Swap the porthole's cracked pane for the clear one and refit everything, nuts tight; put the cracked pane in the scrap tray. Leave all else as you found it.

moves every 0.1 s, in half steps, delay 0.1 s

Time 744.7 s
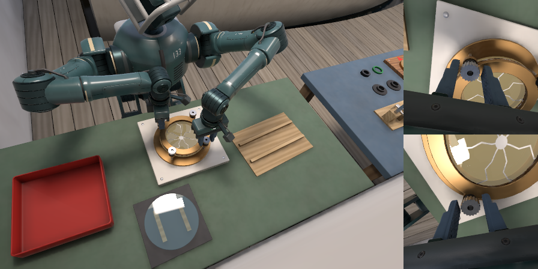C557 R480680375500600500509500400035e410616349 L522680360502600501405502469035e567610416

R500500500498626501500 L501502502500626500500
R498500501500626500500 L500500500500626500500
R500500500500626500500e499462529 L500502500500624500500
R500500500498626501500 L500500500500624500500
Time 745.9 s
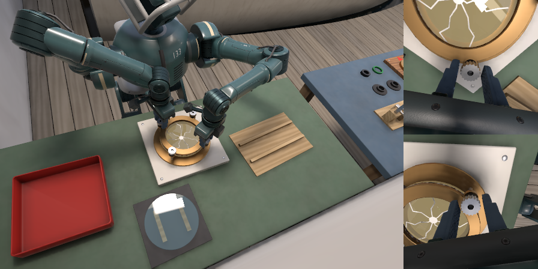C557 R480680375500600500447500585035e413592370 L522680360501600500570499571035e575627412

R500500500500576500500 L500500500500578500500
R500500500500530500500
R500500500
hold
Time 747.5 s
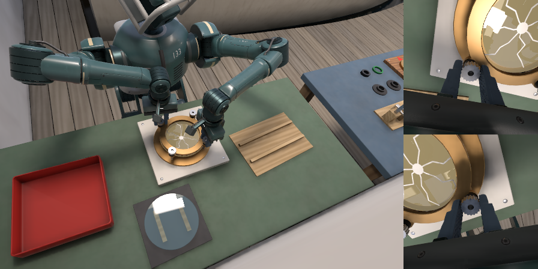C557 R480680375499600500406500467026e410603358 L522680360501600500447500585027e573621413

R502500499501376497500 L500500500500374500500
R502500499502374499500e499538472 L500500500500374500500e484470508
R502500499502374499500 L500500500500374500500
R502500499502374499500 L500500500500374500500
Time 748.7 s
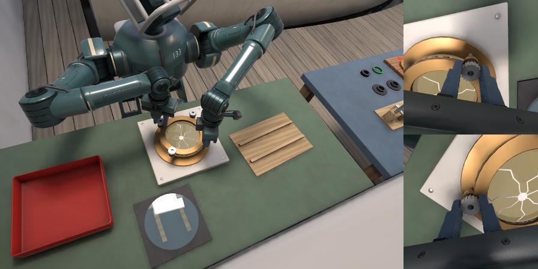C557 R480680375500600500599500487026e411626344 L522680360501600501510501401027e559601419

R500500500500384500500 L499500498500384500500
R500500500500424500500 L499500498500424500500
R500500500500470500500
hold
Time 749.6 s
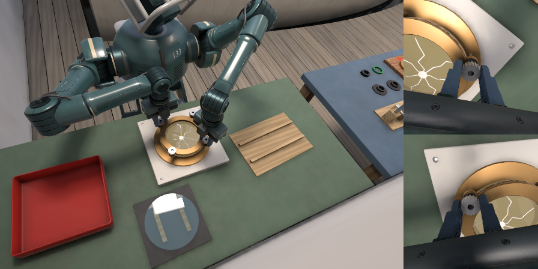C557 R480680375500600500586500551031e413632342 L522680360501600501569500428030e552595421

R500500500500586500500 L501500502502586499500
R500500500500612500500 L501500502501610497500
R500500500500622500500e494468513 L500502500500622500500
R500500500500626500500 L500500500500626500500
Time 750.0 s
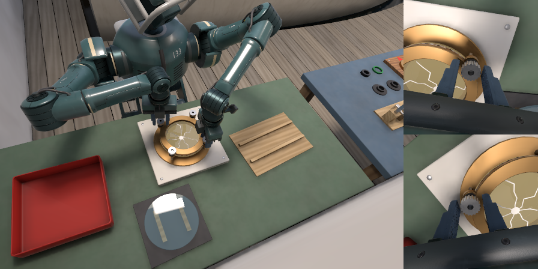C557 R480680374500600500600500498035e412627343 L522680360502600501521501402035e558599419

R500498500498626501500 L502500499500624500500e530532491
R498500501501624502500 L500500500500624500500
R500500500500626500500e495462519 L500500500500626500500
R500500500500626500500 L500500500500626500500
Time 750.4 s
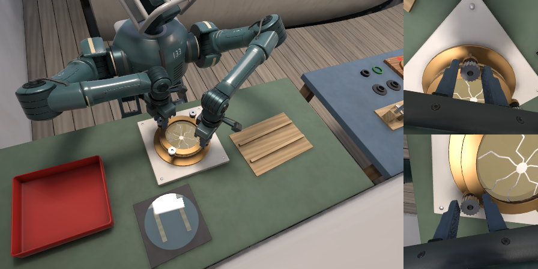C557 R480680375500600500561500421035e411621346 L522680360501600501437502423035e565606417

R500498500498626501500 L500500500499624498500
R500500500500624500500e500464523 L500500500500624500500
R502500499500624500500 L500500500502624499500
R501500502500626500500 L500500500500626500500e513526494
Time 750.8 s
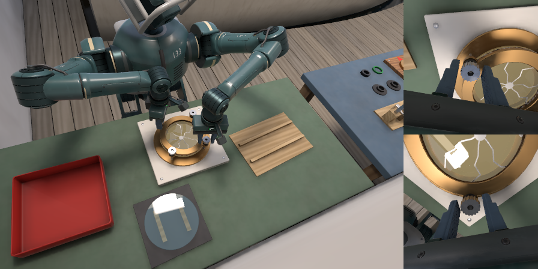C557 R480680374500600500476500403035e410613351 L522680360502600500400502501035e570614415

R500500500498626501500 L500500500500624500500
R500498500498626501500e502456534 L500500500500626500500
R500498500500624500500 L500500500500626500500
R500500500500624500500 L500500500500624500500
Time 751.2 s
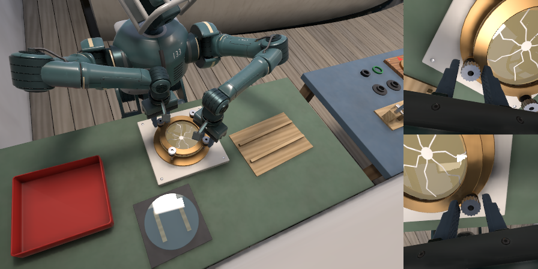C557 R480679374500600500409500458035e410605357 L522680360502600500438501579035e572619414

R498502501501626502500e509458541 L500500500500626500500e508524495
R500500500499626503500 L500500500500626500500
R500498500498626501500 L500500500500626500500
R500500500498626501500 L500500500500626500500
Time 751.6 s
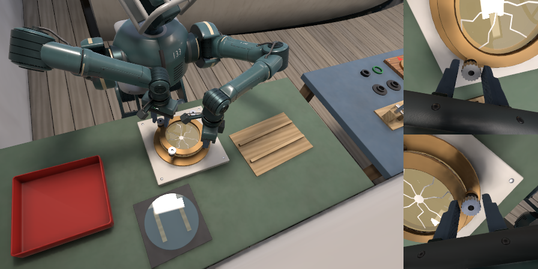C557 R480679374500600500410500544035e411596365 L522680360501600500522500597035e575625412

R500500500500626500500 L500500500500626500500e503518493
R500500500500616500500 L500500500500616500500
R500500500500576500500e516472544 L500500500500576500500
hold
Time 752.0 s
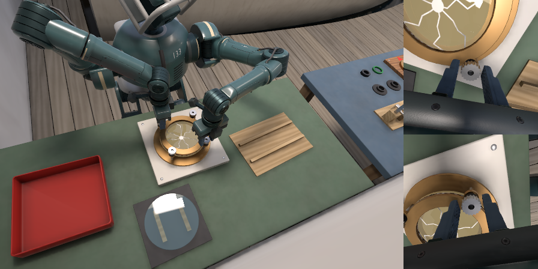C557 R480679374500600500476500597035e414588376 L522680360501600500589499545035e576629411

hold
L500500500500500500500
hold
hold
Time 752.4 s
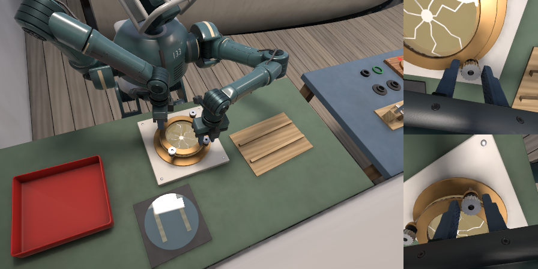C557 R480679374501600501489500599035e415586379 L522680360501600500594499533035e576630411

R500500500500474500484 L500500500500474500484
R500500500500444500500 L500500500500444500500
R500500500500410500500 L500500500502410499500
R500500500500388500500 L500500500502388499500e494476506
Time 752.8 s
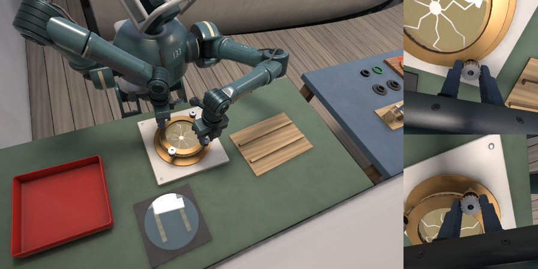C557 R480679375500600500464500593027e415588376 L522679360501600500583499556027e576629411

R500500500502378499500 L500502500500378500500
R500500500502374499500 L500502500500374500500
R500500500502374499490 L500502500500374500490e491474508
R502500499502376499500 L500502500500374500500
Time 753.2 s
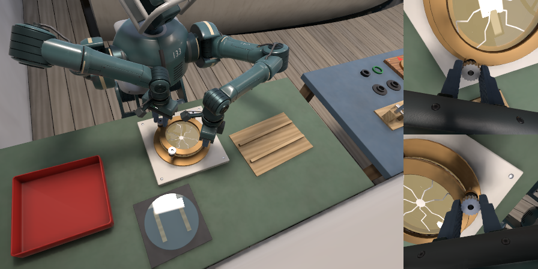C557 R480679375500600500406500533027e412596365 L522680360501600500511500599026e575625412

R502500499502374499500e493542462 L500502500500374500500
R502500499502374499500 L500502500500374500500
R502500499502376499500 L500502500500376500500e485470507
R502500499502376499500 L500502500500376500500
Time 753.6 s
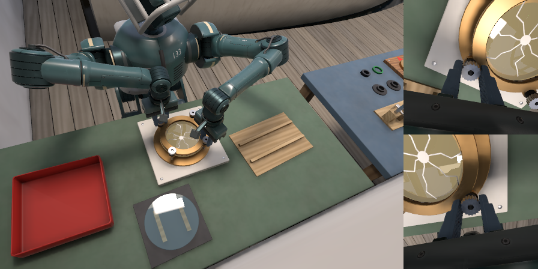C557 R480679375499600500415499447027e410605357 L522680360501600500429501571026e573619414

R502500499502376499500e498536473 L500502500500376500500
R502500499502374499500 L500502500500374500500
R502500499502374499500 L500502500500374500500e479468508
R502500499503376498500 L500502500500376500500
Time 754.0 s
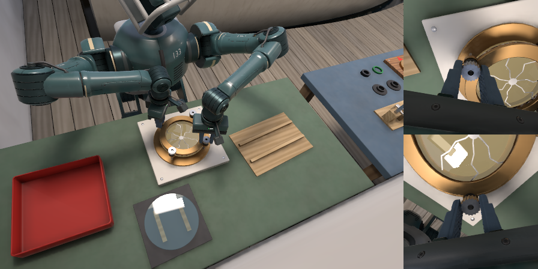C557 R479679375499600499488499401027e410613351 L522680360502600501401502490026e570613415

R502500499503374498500e500534481 L499502498500374500500
R502500499502374499500 L499502498500374500500
R503500501502376499500 L499502498498376501500
R503500501502374499500e505534485 L499502498498374501500e467464511
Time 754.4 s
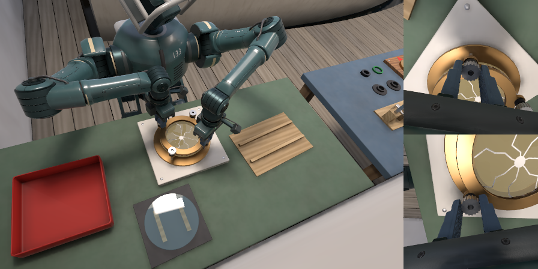C557 R480679375500600499570499428027e411620347 L522680360502600501446502416026e565607417

R503500501502374499500 L499502498498374501500
R501500502502374499500 L499502498498376501500
R500500500502374499500e507532489 L499502498498376501500
R500500500500382500500 L499502498498384501500
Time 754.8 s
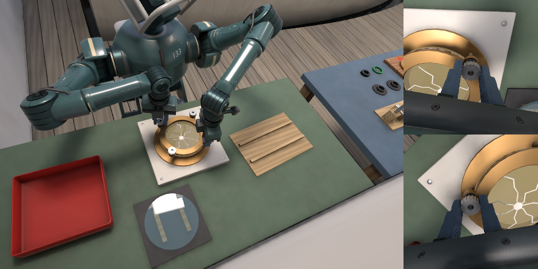C557 R480679375501600499600500509027e412628343 L522680360501600501531501405026e558600419

R500500500500424500500 L499502498498424501500
R500500500500468500500 L499502498500468500500
hold
hold
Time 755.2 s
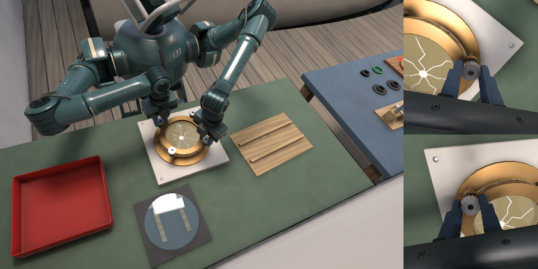C557 R480679375500600499585500552027e413632342 L522680360501600502570500429026e552595421

L500500500500500500500
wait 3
R500500500500528500510 L499502498500528500510
R500500500500558500508 L499502498500560500509
R500500500501588502500 L500502500500590500500
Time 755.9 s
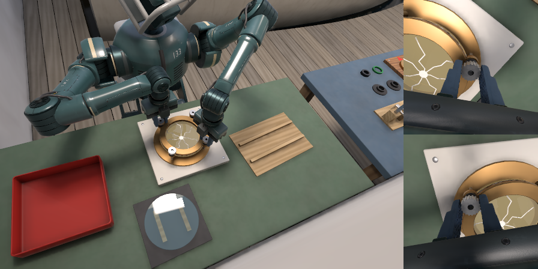C557 R480679375500600500589500546031e413631342 L522680360501600501566500425031e553596420

R500500500501610502500e493468511 L501500502500612500500
R500500500500624500500 L501500502500622500500
R500498500498626501500 L500500500499624498500
R500500500500626500500 L500500500499626498500
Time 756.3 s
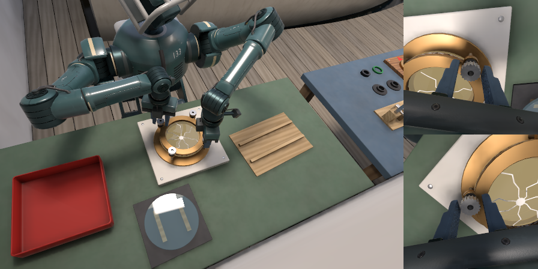C557 R480679374500600500597500476035e411626344 L522680360501600501498501400035e561602419

R500500500500626500500e493466516 L500500500500626500500
R500500500498626501500 L500500500502624499500
R500498500498624501500 L500500500502624499500e518528491
R500500500500624500500 L500500500500624500500
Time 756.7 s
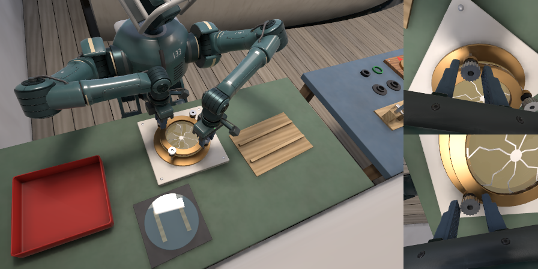C557 R480679375500600500541500409035e411619347 L522680360502600501421502439035e567609416

R500500500500624500500e495462522 L500500500500624500500
R500500500498624501500 L500500500500624500500
R500500500498626501500 L500500500500626500500
R500500500500626500500 L500500500500626500500e515528493
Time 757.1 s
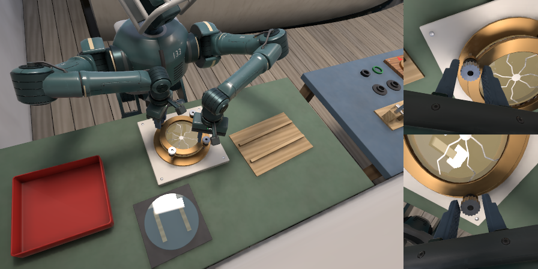C557 R480679374500600500456500410035e410612352 L522680360502600500403502523035e571615415

R500500500500624500500e498458532 L500500500500624500500
R501498502498626501500 L500500500500626500500
R501498502498626501500 L501500502500626500500
R500500500500626500500 L500500500500624500500e507522493
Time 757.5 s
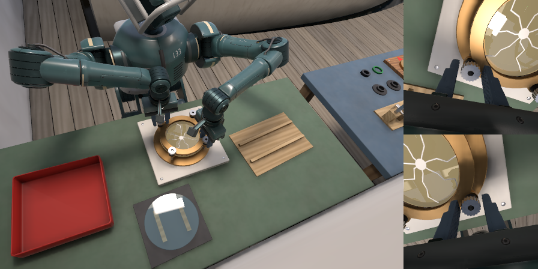C557 R480679375500600500402500479035e410603358 L522679360501600500457500590035e573621413

R500500500500626500500 L500500500500626500500
R500500500498624501500 L500500500500626500500
R500500500499624503500e514456553 L500500500502626499500
R500500500500624500500 L500500500500624500500
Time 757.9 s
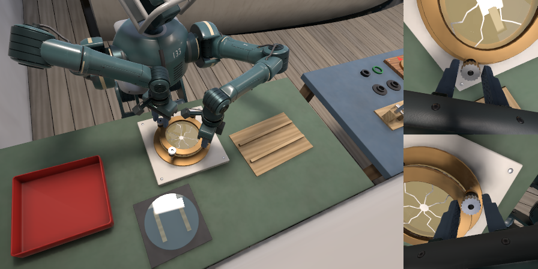C557 R480679375500600500422500563035e412595366 L522679360501600500544499590035e575627412

R500500500500618500500e521454567 L498500501500618500500e501516494
R500500500500576500500 L500500500500576500500
L500500500
R500500500500504500500
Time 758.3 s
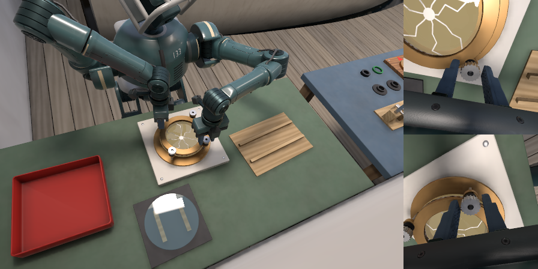C557 R480679375500600500487500599035e415587378 L522679360501600501594499535035e576630411

L500500500500500500500
hold
R500500500500494500484 L500500500500496500484
R500500500500474500500 L500500500500474500500
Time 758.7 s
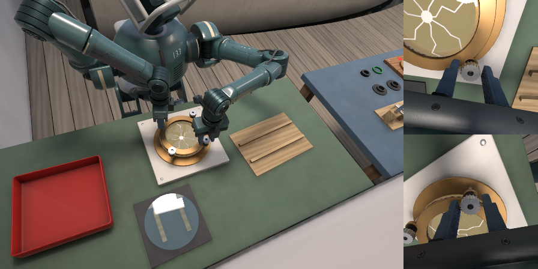C557 R480679375500600500489500599035e415586378 L522679360501600501594499533035e576630411

R500500500500446500500 L500500500500444500500
R500500500500412500500 L500500500500412500500
R500500500502388499500 L500500500500390500500e494476506
R499500498502378499500 L500500500500378500500
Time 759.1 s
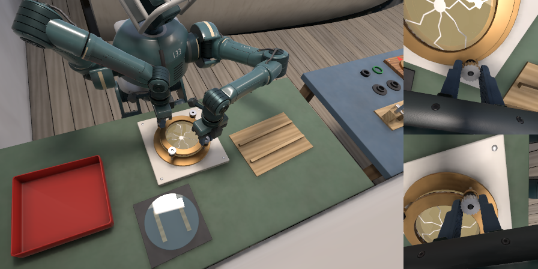C557 R480679375500600500455500589026e414590373 L521679360501600500577499564027e576629411

R499500498502376499490 L500500500500374500490
R499500498500376500500e490540457 L500500500500376500500
R499500498502376499500 L500500500500376500500e491472508
R501500497502376499500 L500500500500374500500
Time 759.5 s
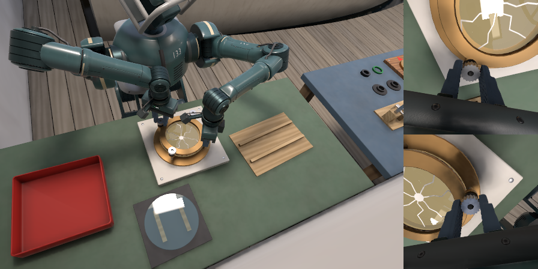C557 R480679375500600500402500522026e411598362 L521679360501600500500500600027e574624412

R501500497502374499500 L500500500500374500500
R501500497500374500500e498538471 L500500500500374500500e486472508
R501500497501376497500 L500500500500376500500
R502500499501374497500 L500500500500374500500
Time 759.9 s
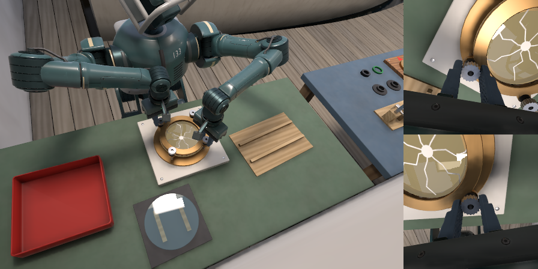C557 R479679375499600500421500438026e410607355 L521679360501600500422501563027e572618414

R502500499502376499500e503536475 L500500500500376500500e484468508
R502500499502376499500 L500500500500376500500
R502500499501374497500 L498502501500376500500
R502500499502374499500e502534480 L498502501500376500500e478468509
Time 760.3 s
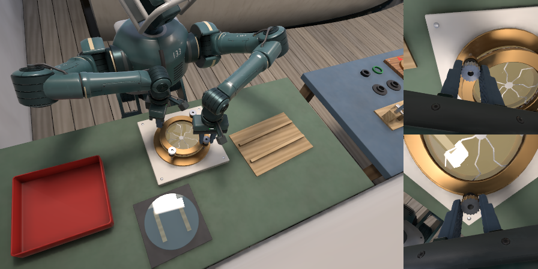C557 R479679375499600500499500400026e410615350 L522679360502600501402502478027e569612416

R503500501502374499500 L498502501500374500500
R503500501502374499500 L498502501498374501500
R503500501502376499500e505534485 L497502499498376501500e469466510
R500500500502376499500 L497502499500376500500
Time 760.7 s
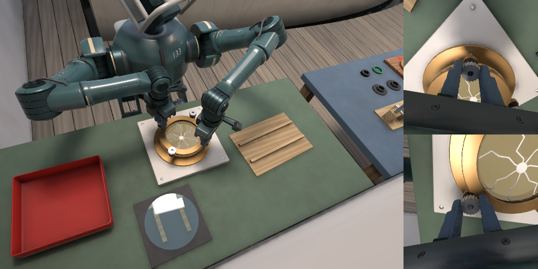C557 R480679374500600499578500437026e411622346 L522679360502600501456502410027e564605418

R501500502502374499500e504530488 L497502499501374502500
R500500500500374500500 L497502499499376503500
R500500500500382500500 L497502499498384501500
R500496500500424500500 L499498498500424500500
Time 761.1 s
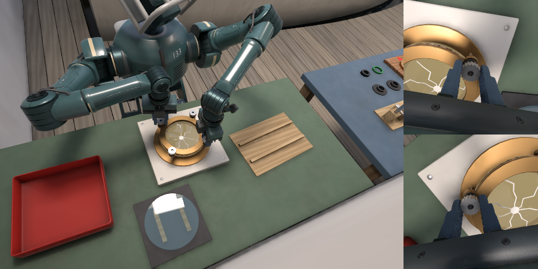C557 R480679374500600500598500521026e412629343 L522680360501600502542501409027e557599420

R500492500500470500500 L499494498500470500500
hold
hold
L499498498
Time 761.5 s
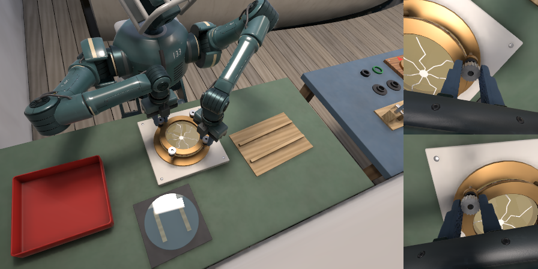C557 R480678375500600500585500552026e413631342 L522679360502600502570500428027e553596421

hold
R500498500 L499496498
R498492501500498500500 L499490498
R497484502500494500500e495488503 L503480498498508501500
R487478506500474500500e488490503 L521476492498532501500
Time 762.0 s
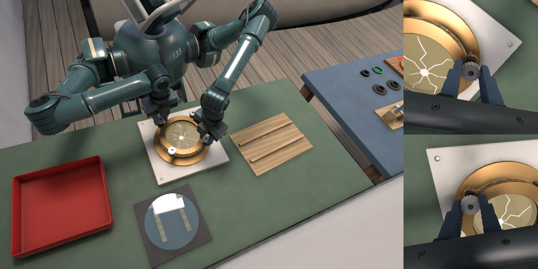C557 R480677375500600500585500553026e413631342 L522678360501600501569500428027e553596421

R476476510500450500500e482498502 L539480487500556500500
R462486514500422500500e476514499 L554494481502578499500
R454496517500404500500e471526495 L557512479501586497500e560552486
R454510517501404502500e472534494 L544540484501566497500e550552483
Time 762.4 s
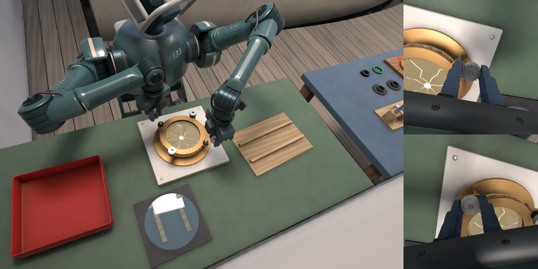C557 R474673377501600500556500583026e409631343 L530675357501600501533501405027e560599421

R462524514501418502500e477536493 L527562490500536500500
R476546510500448500500e487540494 L507568496500514500500
R489562505500476500500e491540494 L502564499e513530483
R497566502e496538493 L500556500e516534483
